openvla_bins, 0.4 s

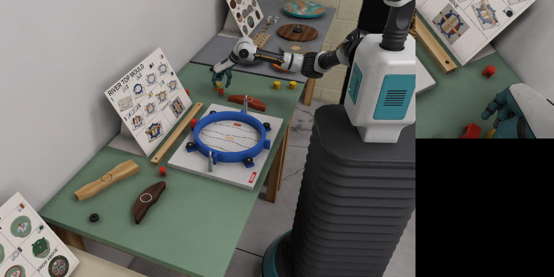R 65 -256 1812, 1 79 61, -100 -2 5, 21, tips 15 22 124, 15 71 125, 6 44 74, -10 40 66, -22 39 60. Base. Camera 970, -1 -79 -61

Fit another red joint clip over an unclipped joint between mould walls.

128 134 132 128 128 128 55 128 128 128 128 128 128 128 128 128 128 128 128 128 128 128 128 128 128
